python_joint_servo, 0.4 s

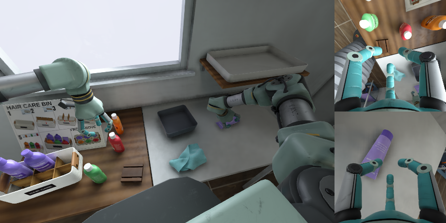R joints 82 55 -128 81 -149 86 22, 446 -599 83, -5 -65 -76, -100 2 4, 39, tips 0 -28 147, 24 14 147, -24 13 147. L joints 99 22 -101 92 130 -101 -79, 511 86 284, -4 3 -100, 100 2 -4, 42, tips 0 29 146, 25 -14 146, -25 -15 147. Torso joints 488. Base. Head -23 46. Camera 102 -34 724, 64 -27 -72, -39 -92 0
right.servo_j([1.423, 0.968, -2.229, 1.412, -2.600, 1.500, 0.378])
right.gripper.move(0.039)
right.move_thumb(0.000, -0.028, 0.147)
right.move_index(0.024, 0.014, 0.147)
right.move_middle(-0.024, 0.013, 0.147)
left.servo_j([1.722, 0.385, -1.770, 1.613, 2.270, -1.765, -1.371])
left.gripper.move(0.042)
left.move_thumb(0.000, 0.029, 0.146)
left.move_index(0.025, -0.014, 0.146)
left.move_middle(-0.025, -0.015, 0.147)
torso.move(0.488)
base.move(0.000, 0.000, 0.000)
head.move(-0.401, 0.800)

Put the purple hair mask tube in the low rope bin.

right.servo_j([1.368, 0.927, -2.213, 1.310, -2.586, 1.441, 0.371])
right.gripper.move(0.040)
right.move_middle(-0.025, 0.014, 0.147)
left.servo_j([1.723, 0.386, -1.770, 1.615, 2.271, -1.764, -1.370])
left.move_index(0.026, -0.013, 0.146)
left.move_middle(-0.026, -0.015, 0.147)
